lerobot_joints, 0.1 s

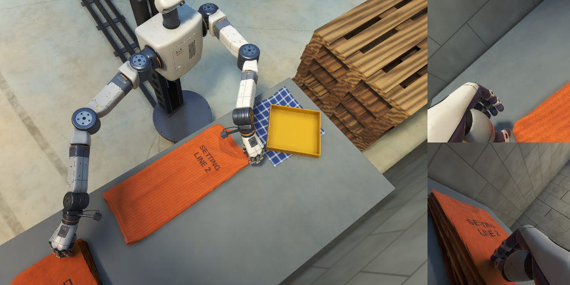R joints 80 85 -96 42 45 -22 63, 430 -955 869, 22 -45 -86, 38 -78 50, 0, tips 14 49 122, 21 52 126, 4 50 125, -13 50 122, -28 53 109. L joints 94 -11 -88 46 65 -67 47, 685 -158 903, 0 0 -100, -97 26 0, 31, tips 15 -24 124, 21 -70 125, 4 -70 125, -13 -69 122, -28 -72 110. Torso joints 554. Base. Camera 845 -584 2006, -27 30 -91, 73 69 2
{"right_j1.pos": 79.5, "right_j2.pos": 84.7, "right_j3.pos": -95.5, "right_j4.pos": 42.1, "right_j5.pos": 44.9, "right_j6.pos": -22.4, "right_j7.pos": 62.7, "right_grip.pos": 0, "right_thumb_x.pos": 13.6, "right_thumb_y.pos": 48.8, "right_thumb_z.pos": 121.6, "right_index_x.pos": 21.1, "right_index_y.pos": 52.1, "right_index_z.pos": 126.0, "right_middle_x.pos": 3.8, "right_middle_y.pos": 50.0, "right_middle_z.pos": 124.7, "right_ring_x.pos": -12.8, "right_ring_y.pos": 50.3, "right_ring_z.pos": 121.8, "right_little_x.pos": -27.6, "right_little_y.pos": 52.6, "right_little_z.pos": 109.2, "left_j1.pos": 93.7, "left_j2.pos": -10.9, "left_j3.pos": -87.7, "left_j4.pos": 46.4, "left_j5.pos": 65.2, "left_j6.pos": -66.8, "left_j7.pos": 47.0, "left_grip.pos": 32, "left_thumb_x.pos": 15.2, "left_thumb_y.pos": -24.1, "left_thumb_z.pos": 124.4, "left_index_x.pos": 20.7, "left_index_y.pos": -69.7, "left_index_z.pos": 125.4, "left_middle_x.pos": 3.8, "left_middle_y.pos": -69.6, "left_middle_z.pos": 125.4, "left_ring_x.pos": -12.9, "left_ring_y.pos": -69.4, "left_ring_z.pos": 121.8, "left_little_x.pos": -27.7, "left_little_y.pos": -71.8, "left_little_z.pos": 109.6, "t1.pos": 554.2, "forward.pos": 0.0, "left.pos": 0.0, "turn_left.pos": 0.0}

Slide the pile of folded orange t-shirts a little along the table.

{"right_j1.pos": 78.4, "right_j2.pos": 84.3, "right_j3.pos": -96.0, "right_j4.pos": 41.5, "right_j5.pos": 44.8, "right_j6.pos": -21.6, "right_j7.pos": 64.1, "right_grip.pos": 0, "right_thumb_x.pos": 17.6, "right_thumb_y.pos": 63.8, "right_thumb_z.pos": 114.6, "right_index_x.pos": 19.1, "right_index_y.pos": 36.1, "right_index_z.pos": 120.0, "right_middle_x.pos": 4.8, "right_middle_y.pos": 45.0, "right_middle_z.pos": 122.6, "right_ring_x.pos": -12.7, "right_ring_y.pos": 46.7, "right_ring_z.pos": 121.7, "right_little_x.pos": -27.6, "right_little_y.pos": 48.8, "right_little_z.pos": 109.1, "left_j1.pos": 93.6, "left_j2.pos": -11.1, "left_j3.pos": -87.7, "left_j4.pos": 46.1, "left_j5.pos": 65.2, "left_j6.pos": -66.8, "left_j7.pos": 46.8, "left_grip.pos": 32, "left_thumb_x.pos": 15.2, "left_thumb_y.pos": -23.4, "left_thumb_z.pos": 124.4, "left_index_x.pos": 21.1, "left_index_y.pos": -70.0, "left_index_z.pos": 125.9, "left_middle_x.pos": 3.7, "left_middle_y.pos": -69.6, "left_middle_z.pos": 125.4, "left_ring_x.pos": -12.8, "left_ring_y.pos": -69.4, "left_ring_z.pos": 121.8, "left_little_x.pos": -27.7, "left_little_y.pos": -72.0, "left_little_z.pos": 109.7, "t1.pos": 554.0, "forward.pos": 0.0, "left.pos": 0.0, "turn_left.pos": 0.0}
